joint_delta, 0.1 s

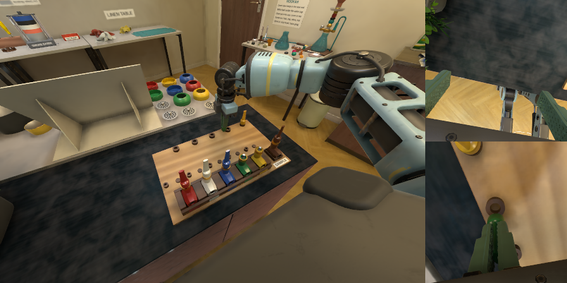R joints 131 43 -107 79 -83 78 -48, 614 -312 56, 0 0 -100, -99 14 0, 6. L joints 153 58 -94 116 113 -101 60, 438 272 262, 0 0 -100, 0 -100 0, 110. Torso joints 278. Base. Head -29 48. Camera 221 -38 467, 59 -32 -74, -48 -88 0

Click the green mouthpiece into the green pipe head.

R506501503502502508500494
